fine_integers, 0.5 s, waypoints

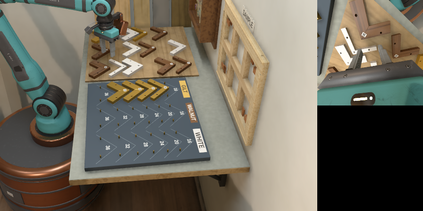R 369 -121 81, 0 -1 -100, -62 78 0, 46. Camera 254 -1600 946, 18 76 -62, 97 -23 0
36940,-12132,8074,10301,-29630,88,4573

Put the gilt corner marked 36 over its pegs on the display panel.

36068,10173,7351,10188,-29730,-66,4573
